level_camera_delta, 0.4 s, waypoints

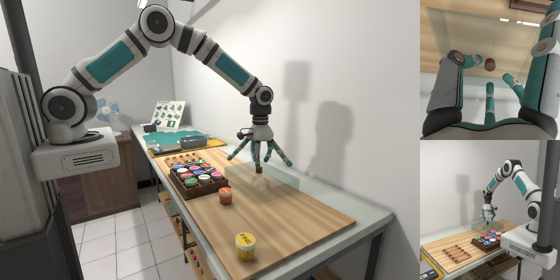R 183 288 748, 0 100 0, 37 0 93, 56, tips 0 -36 147, 112 -36 130, 21 29 147, -21 29 147, -111 -36 131. Base. Camera 1264, -1 25 97, 100 4 0

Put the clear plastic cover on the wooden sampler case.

R500522501499500500482t500510500i501500499m495493500r506492500l498500498 B501500500
